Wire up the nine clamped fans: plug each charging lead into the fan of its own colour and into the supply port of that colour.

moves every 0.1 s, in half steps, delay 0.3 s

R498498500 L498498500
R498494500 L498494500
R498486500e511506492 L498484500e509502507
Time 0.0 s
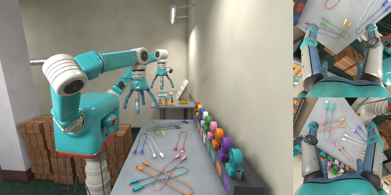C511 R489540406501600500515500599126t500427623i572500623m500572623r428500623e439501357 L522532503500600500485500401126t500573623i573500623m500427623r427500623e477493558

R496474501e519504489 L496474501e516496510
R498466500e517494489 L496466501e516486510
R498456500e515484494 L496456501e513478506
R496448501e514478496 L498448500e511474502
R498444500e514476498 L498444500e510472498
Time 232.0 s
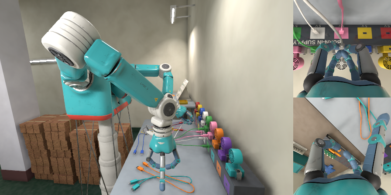C511 R507582358500600500599500486014t500487611i590500614m500513611r408500612e457482336 L568588478572569489463551578004t500512621i514500622m500494617r496500616e533506541

hold
hold
L506498499
L514500498500498500500
L516500498
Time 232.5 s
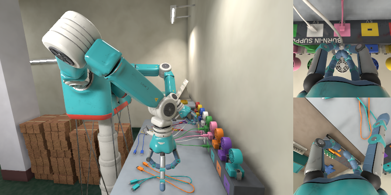C511 R507582358500600500599500486014t500487611i590500614m500513611r408500612e457482336 L572588477571569487465551578004t500512621i514500622m500494617r496500616e533505541

L514498498
L516498498
L518496498
L518496498t500474480i462500465m500527475r526500475
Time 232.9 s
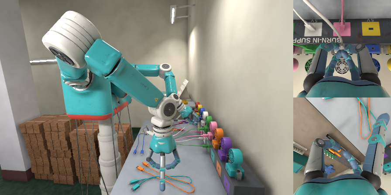C511 R507582358500600500599500486014t500487611i590500614m500513611r408500612e457482336 L576588477571569488464551578004t500512621i514500622m500494617r497500616e533506540

L514498498t500471475i459500458m500530469r529500469
Lt500469472i457500453m500533464r531500464
hold
hold
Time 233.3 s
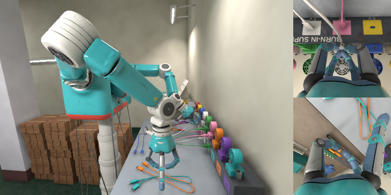C511 R507582358500600500599500486014t500487611i590500614m500513611r408500612e457482336 L577588476571569488464551578004t500512621i514500622m500494617r497500616e533506540

L514496498499500494500
L516496498499500492500
L520496497496498488500
L524496497496498486500
L520496497499500490500
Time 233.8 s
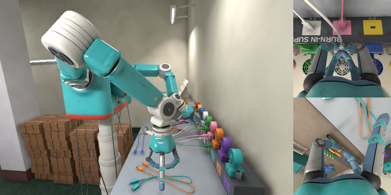C511 R507582358500600500599500486014t500487611i590500614m500513611r408500612e457482336 L577588476571569488464551578004t500512621i514500621m500495617r497500616e533507540

L522496497499500492500
L524496497499500492500
hold
hold
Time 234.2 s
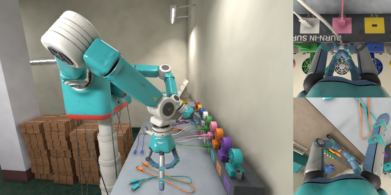C511 R507582358500600500599500486014t500487611i590500614m500513611r408500612e457482336 L578588476575564487467554577004t500511620i514500621m500495617r497500616e532509540

R520510516500484500500 L510496501500500498500t500475481i463500468m500527475r526500475
R539522533500468500500 L499496504t500491495i484500492m500511493r510500493e500494502
R546526544500456500500 L497496504t500501500i501500500m500500501r499500500
R542524547500450500500 L495494505m500501500
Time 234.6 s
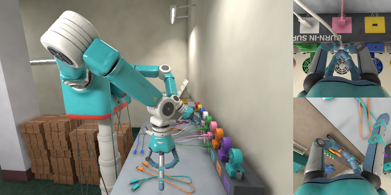C511 R507582358500600500599500486014t500487611i590500614m500513611r408500612e457482336 L578588476576563487468555577004t500511620i514500621m500495617r497500616e532509540

R543524549500446500500 L483484506t500501500i501500500m500500499r499500500
R547526548502440500500 L465470507500498502500t500502499i501500499m500499498r499500499
R547528548502438500500e551532538 L443458509500490502500t500508500i505500499m500492500r491500501
R543526549500442498500e550528542 L428456519500482502500t500509502i506500500m500489503r487500504
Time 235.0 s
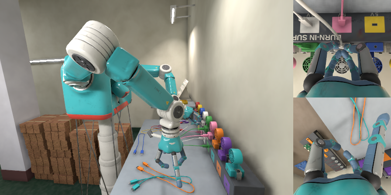C511 R516587366500600500599500517014t500487611i590500614m500513611r408500612e468487341 L578588477577563487468555577008t500514621i517500623m500492619r494500617e532508540

R542524547500446498500 L440476550500474502500t500508502i506500501m500488504r485500505
R542522545502450498500 L462502582501468504500t500505502m500490504r489500504e498500533
R540522543502460500500 L484522597501466504500i502500501m500493503r492500503e497506541
R535520538500470500500 L495528600501466504500t500501501m500497502r496500502
